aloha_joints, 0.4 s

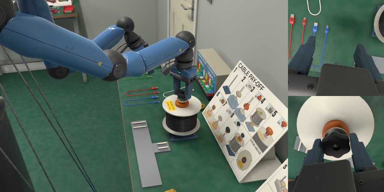R joints -31 45 49 0 -94 -4, 595 95 997, 0 0 -100, 57 -82 0, 47. L joints 16 0 118 7 -95 -14, 494 308 1019, 42 0 -91, 0 -100 0, 70. Torso joints 802. Base. Camera 325 -858 1630, 10 83 -54, 99 -14 -4
[0.279, -0.001, 2.067, 0.115, -1.650, -0.246, 0.74, -0.542, 0.784, 0.852, 0.001, -1.638, -0.063, 0.50, 0.802, 0.000, 0.000, 0.000]

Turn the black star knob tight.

[0.279, 0.000, 2.066, 0.115, -1.650, -0.246, 0.74, -0.542, 0.786, 0.846, 0.001, -1.632, 0.144, 0.46, 0.802, 0.000, 0.000, 0.000]
